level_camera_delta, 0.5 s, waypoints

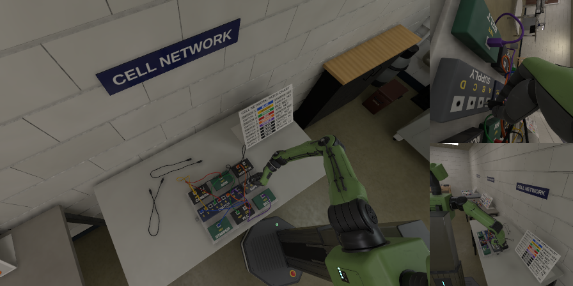R 243 1185 306, -76 65 6, -7 2 -100, 2, tips 16 34 124, 16 56 126, 7 45 63, -10 43 57. Base. Camera 2116, 2 91 42, 100 -2 0

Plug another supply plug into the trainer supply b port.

R499508499497507497498t500508498i501492498m500500500r500500500 B500500500
